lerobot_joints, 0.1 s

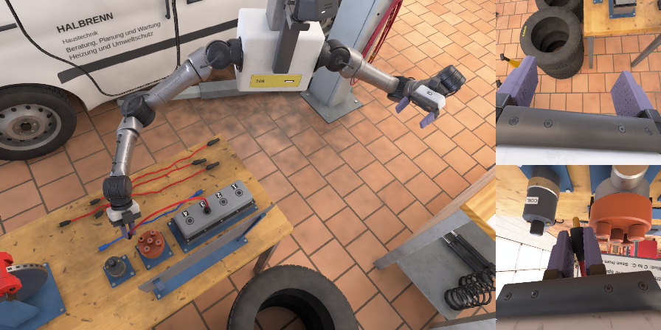R joints 35 58 -28 70 71 -55 -37, 609 -581 149, 60 9 -79, -43 87 -24, 16. L joints 18 65 29 117 114 -91 140, 387 412 476, 45 -71 -55, -89 -36 -27, 94. Torso joints 358. Camera 1041 -337 1263, -52 16 -84, 12 99 11
{"right_j1.pos": 35.1, "right_j2.pos": 58.5, "right_j3.pos": -27.5, "right_j4.pos": 69.8, "right_j5.pos": 71.1, "right_j6.pos": -55.1, "right_j7.pos": -37.5, "right_grip.pos": 17, "left_j1.pos": 17.6, "left_j2.pos": 65.0, "left_j3.pos": 28.5, "left_j4.pos": 116.7, "left_j5.pos": 114.4, "left_j6.pos": -90.9, "left_j7.pos": 140.0, "left_grip.pos": 100, "t1.pos": 358.3}

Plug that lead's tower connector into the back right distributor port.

{"right_j1.pos": 38.2, "right_j2.pos": 55.7, "right_j3.pos": -25.2, "right_j4.pos": 67.5, "right_j5.pos": 78.4, "right_j6.pos": -58.9, "right_j7.pos": -39.4, "right_grip.pos": 0, "left_j1.pos": 17.6, "left_j2.pos": 65.0, "left_j3.pos": 28.5, "left_j4.pos": 116.7, "left_j5.pos": 114.4, "left_j6.pos": -90.9, "left_j7.pos": 140.0, "left_grip.pos": 100, "t1.pos": 358.3}
